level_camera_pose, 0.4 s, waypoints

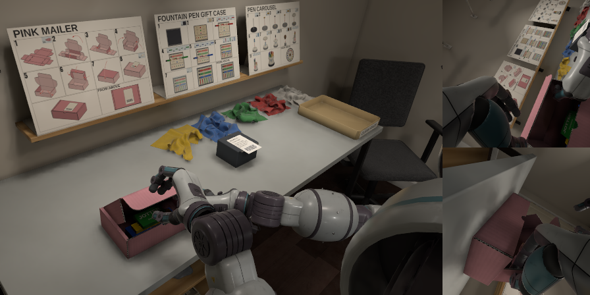R -41 660 824, -63 6 77, -77 -4 -63, 1, tips 21 48 152, 29 66 154, 6 73 152. L -88 552 633, -64 67 38, 7 54 -84, 40, tips 21 -27 153, 30 -88 154, 6 -88 154. Base. Camera 763, 5 52 85, 100 -10 0
R490665456437506577423496437001t500500500i500500500m500500500 L478638408436567538507554416040t500500500i500500500m500500500 B500500500

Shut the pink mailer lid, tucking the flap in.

R490665456437506577423496437000t504511496i500490496 L476631426464588531552547429040m500501500
